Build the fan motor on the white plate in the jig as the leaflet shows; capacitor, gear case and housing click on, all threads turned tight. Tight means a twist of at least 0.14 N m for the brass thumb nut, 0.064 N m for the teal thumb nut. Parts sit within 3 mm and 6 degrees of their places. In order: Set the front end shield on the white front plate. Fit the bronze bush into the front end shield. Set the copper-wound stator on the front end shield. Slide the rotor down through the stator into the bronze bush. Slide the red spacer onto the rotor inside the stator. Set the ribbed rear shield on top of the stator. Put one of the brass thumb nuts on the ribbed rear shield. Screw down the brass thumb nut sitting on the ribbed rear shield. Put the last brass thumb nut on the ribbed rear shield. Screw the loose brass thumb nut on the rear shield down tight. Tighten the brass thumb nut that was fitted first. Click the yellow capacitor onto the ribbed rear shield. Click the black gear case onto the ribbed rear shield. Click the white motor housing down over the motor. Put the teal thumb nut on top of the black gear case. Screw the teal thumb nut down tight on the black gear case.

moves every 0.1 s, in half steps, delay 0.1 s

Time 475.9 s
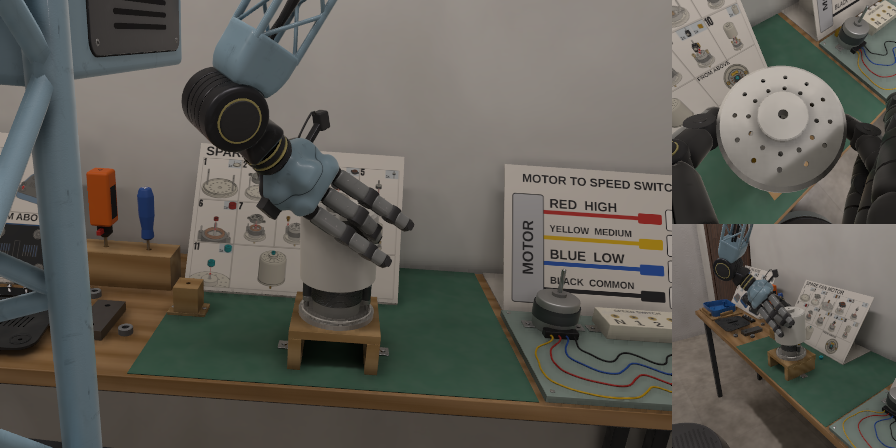C519 R510570459554565554571499429113t500429676i530607671m500565677r470602674e522421424

R500478500e494476492
R500478500e494476492
R498478501e494474492
R500480503e494478492
R501488502e496486495
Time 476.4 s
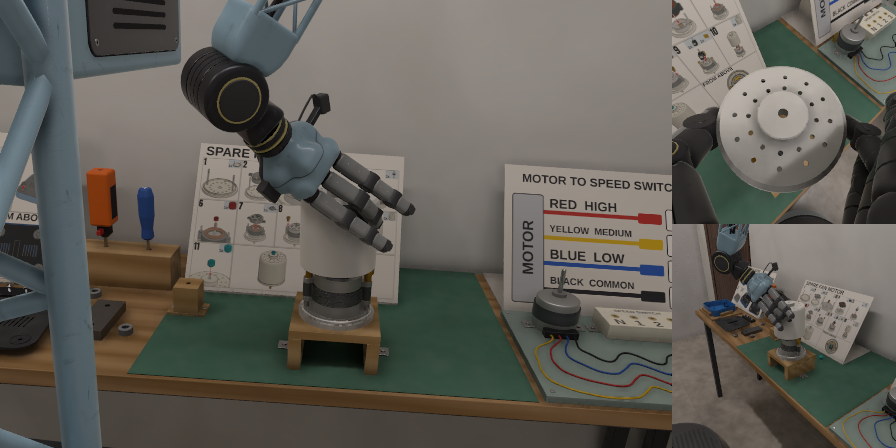C519 R509565459554565554571499429113t500429676i530607671m500565677r470602674e521415422

Re499494498
hold
hold
R498498501498500501500
R500500503495500504500
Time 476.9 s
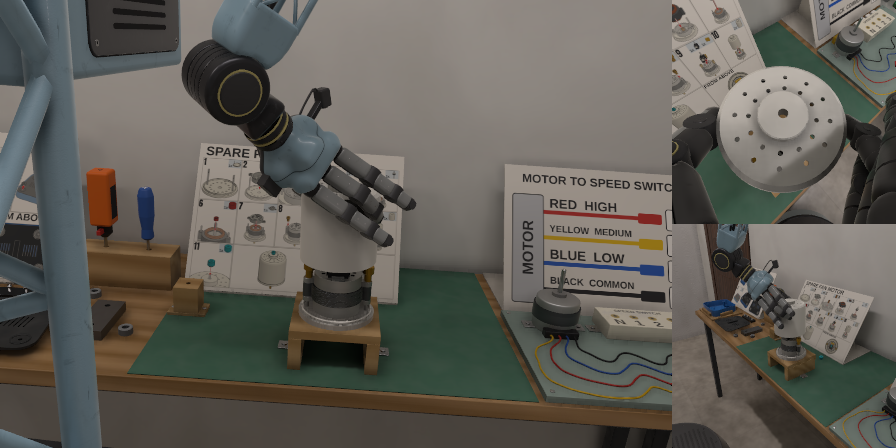C519 R510564460554565553571499429113t500429676i530607671m500565677r470602674e521413422

R501502504494500505500
R501504504494500505500
R501506502496500505500
R500506500
R499506498498500501500
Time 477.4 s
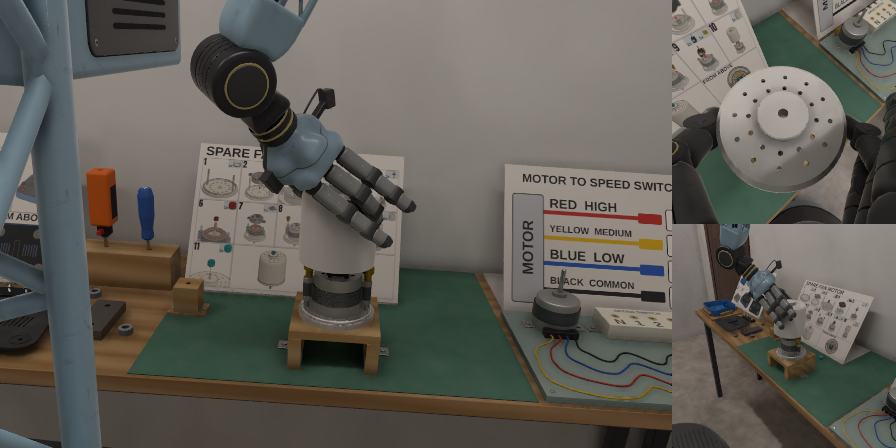C519 R510565460552569551571499429113t500429676i530607671m500565677r470602674e520411421

R499506498
R500506500
R500504500
R500504500e508508497
hold
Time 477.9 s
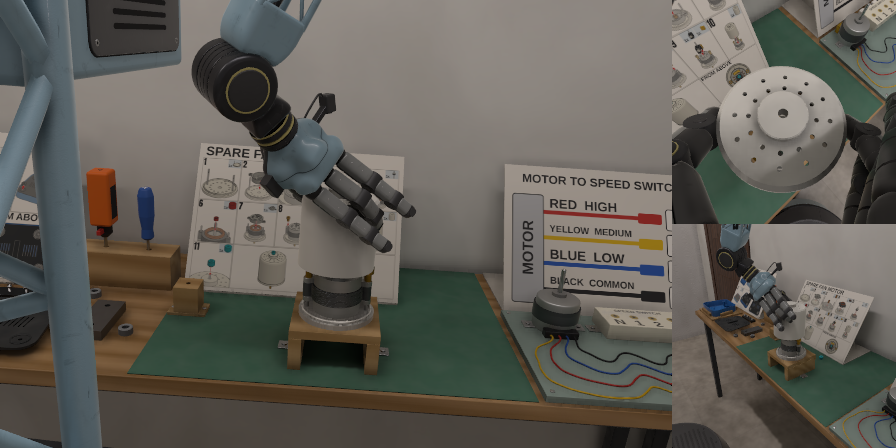C519 R510566460552569550571499429113t500429676i530607671m500565677r470602674e521413421

R500506500
R500510500
R500512500
R501516502
R504518502
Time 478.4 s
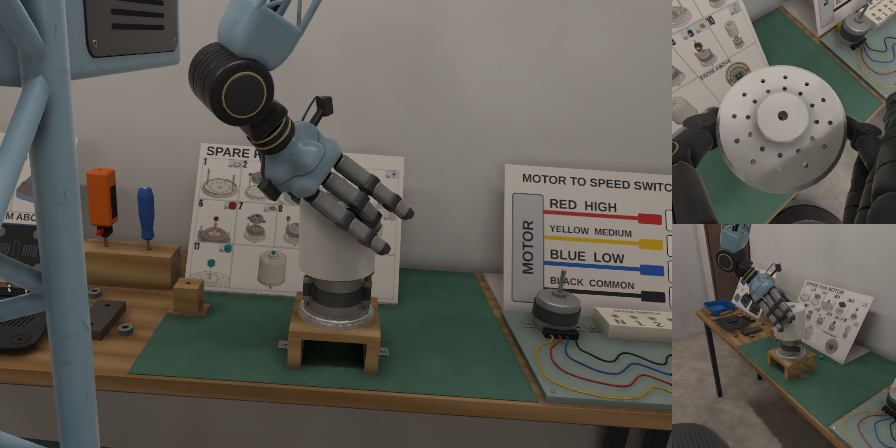C519 R509567460552569550571498429113t500429676i530607671m500565677r470602674e521415422

R504522502
R507524502
R508528504
R511530504
R506526505
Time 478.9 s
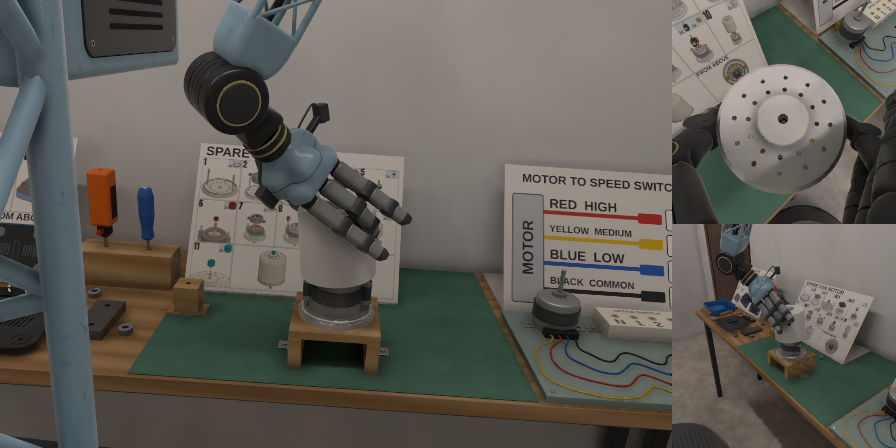C519 R510572460553569550570497429113t500429676i530607671m500565677r470602674e521419425

R499510498
R498508497
R500510500e510514497
R500512500
R497510500
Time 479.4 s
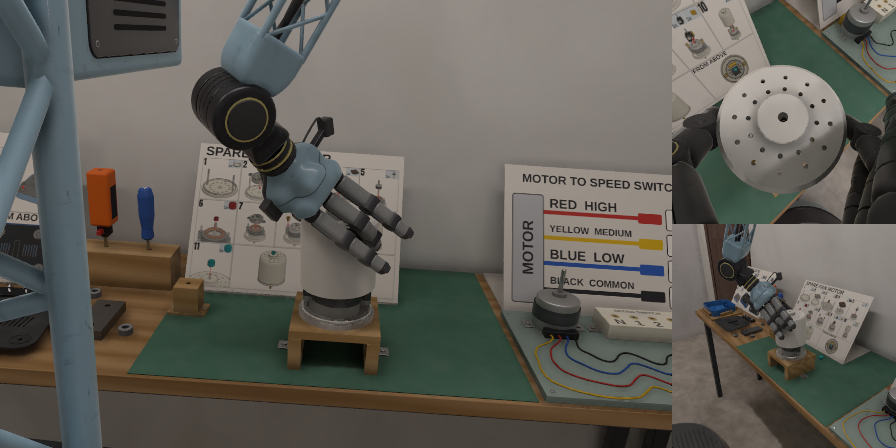C519 R510575460552569550571499429113t500429676i530607671m500565677r470602674e523423425

R497512500
R498512501
R498512501
R497510500
R497512500
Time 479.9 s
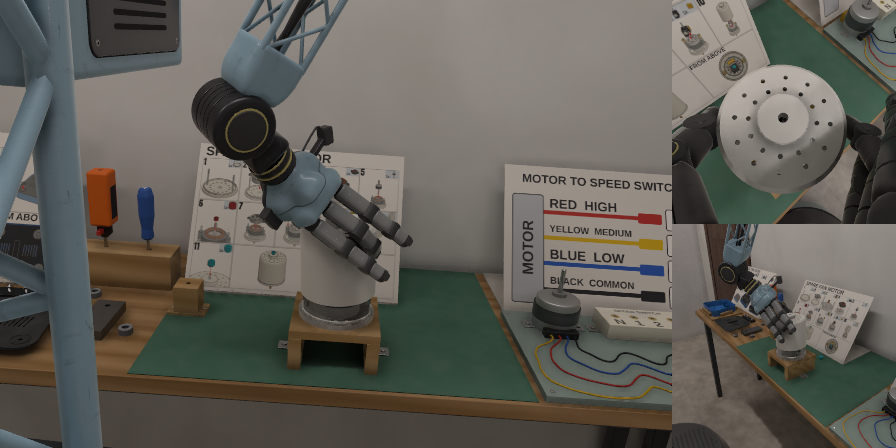C519 R510578460552569550571498429113t500429676i530607671m500565677r470602674e523426426

R497512500
R497512500
R497512500
R497516500e509518498
R497522500
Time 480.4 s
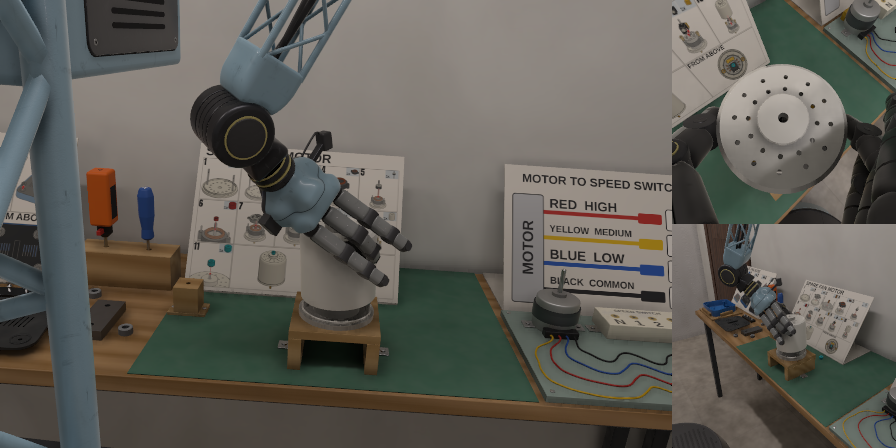C519 R510580460552569551570498429113t500429676i530607671m500565677r470602674e524428427

R499526498
R499530498
R498500501498500501500
hold
hold
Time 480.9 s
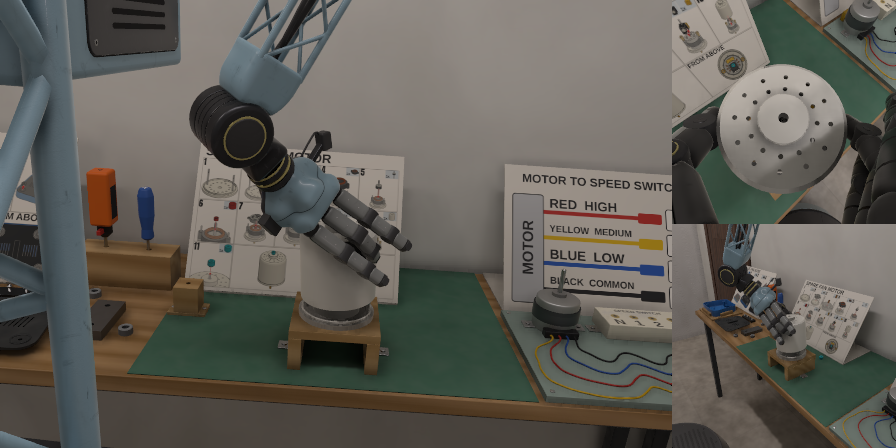C519 R510579461553568551571498429113t500429676i530607671m500565677r470602674e523428427

hold
hold
hold
R497500500500500503500
R497496500
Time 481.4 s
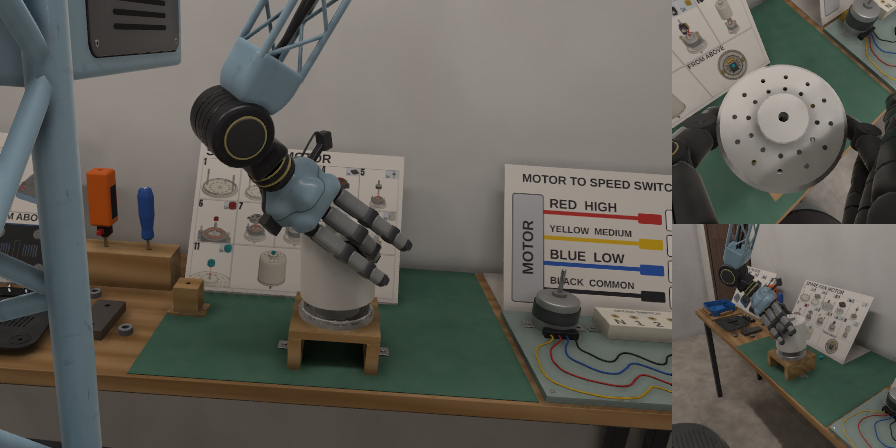C519 R510579460552569550571498429113t500429676i530607671m500565677r470602674e523427427

hold
hold
hold
R496490498
R496482498e503482490
R497476500
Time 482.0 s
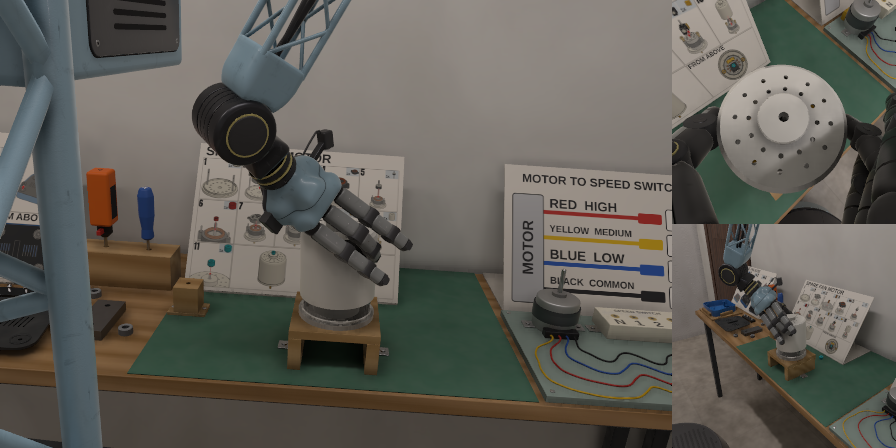C519 R510578460552569550571499429113t500429676i530607671m500565677r470602674e523425426

R497476500
R497478500
R497478500
R498478501
R498476501
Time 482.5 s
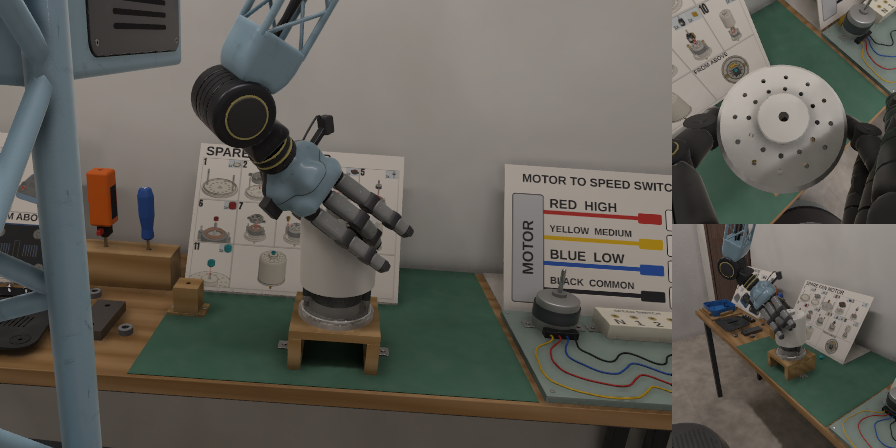C519 R510573460552569550570499429113t500429676i530607671m500565677r470602674e522419424

R499478498e500476487
R499478498e502478486
R500478500
R498478501
R499480498
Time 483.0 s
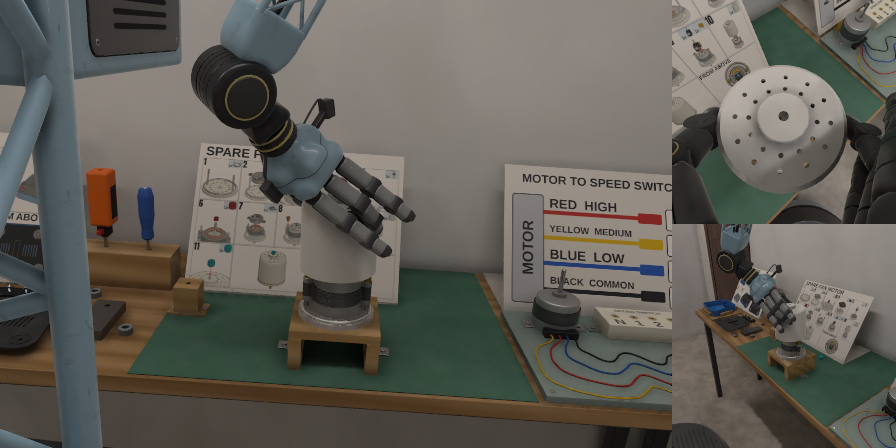C519 R510567460552569550571499429113t500429676i530607671m500565677r470602674e521413421

R500480497
R502486499
hold
hold
hold
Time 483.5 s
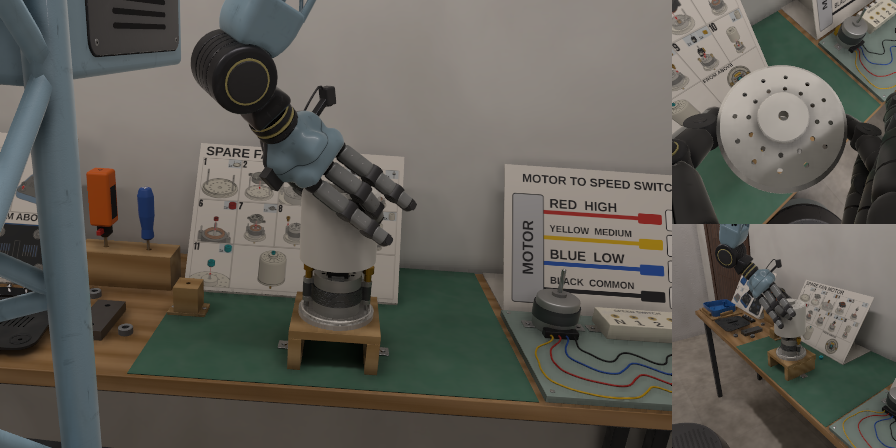C519 R510564460552569550571499429113t500429676i530607671m500565677r470602674e520410420

R502500499
R503502498
R505504496
R503506498
R502508499
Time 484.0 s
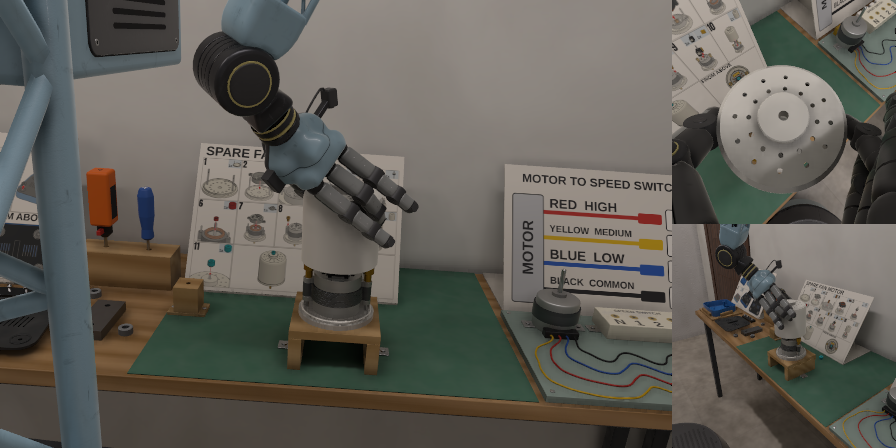C519 R511565460552569550571499429113t500429676i530607671m500565677r470602674e521411420

R500508500
R500506500
R499504498
R499504498
R500504500
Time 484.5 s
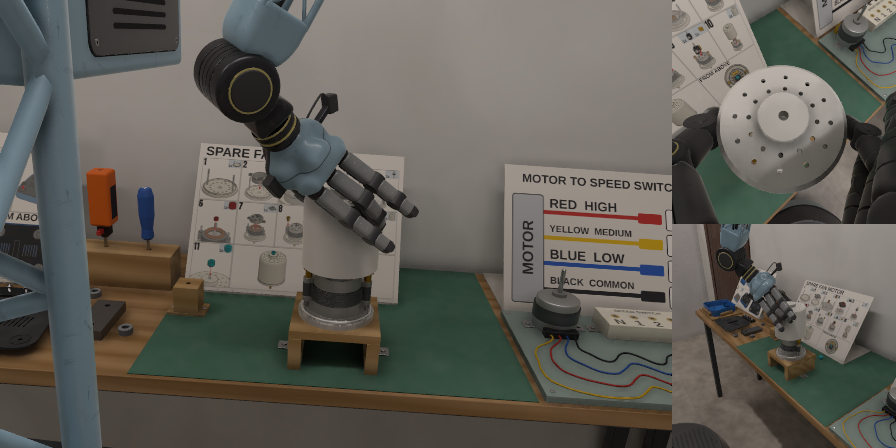C519 R511566460552569550571499429113t500429676i530607671m500565677r470602674e521413421

R500504500e508506497
R500506500
R500510500
R498512501
R497512500
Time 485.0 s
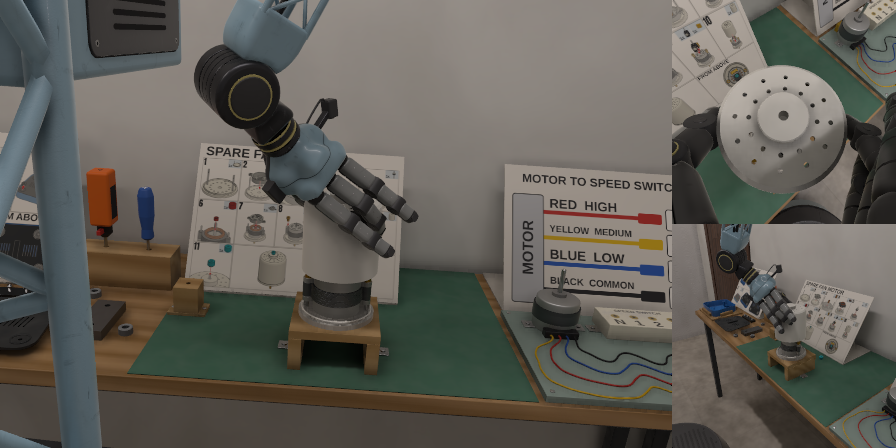C519 R511569460552569550571499429113t500429676i530607671m500565677r470602674e522415422

R499510498
R502510499
R500510500
R500512500
R500512500
